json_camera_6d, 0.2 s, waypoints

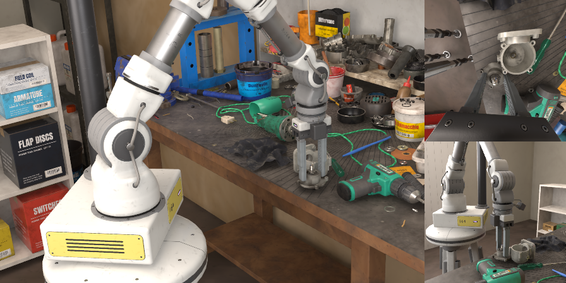R 232 73 1571, 7 92 38, 93 -20 31, 38. Camera 716, -7 -92 -38
{"arm": {"position": [0.232, 0.073, 1.571], "rotation": [-0.364, -0.332, 0.870, 0.929, -0.196, 0.313], "gripper": 0.038}}

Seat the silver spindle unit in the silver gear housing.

{"arm": {"position": [0.232, 0.073, 1.570], "rotation": [-0.363, -0.332, 0.870, 0.929, -0.196, 0.313], "gripper": 0.000}}
